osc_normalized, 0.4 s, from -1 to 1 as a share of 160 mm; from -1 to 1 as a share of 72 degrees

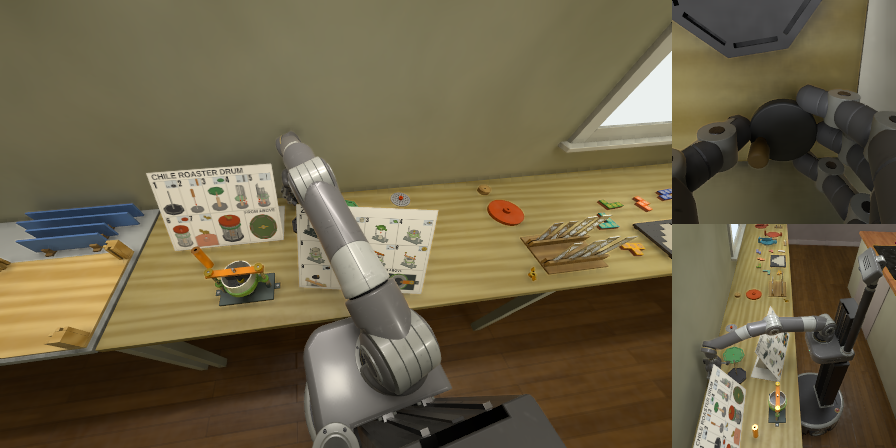R 800 93 64, 0 0 -100, 26 97 0, 50, tips 0 -38 175, 30 18 178, 0 35 178, -30 20 178. Base. Head -16 52. Camera 13 136 826, 60 -17 -78, -28 -96 0

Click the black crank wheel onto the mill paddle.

[-0.150, -0.024, 0.579, 0.001, -0.007, -0.024, 0.54, 0.000, 0.000, 0.000, 0.000, 0.000, 0.000, 0.000, 0.000, 0.000, 0.000, 0.000, 0.000, 0.000, 0.000, 0.000, 0.000, 0.000]
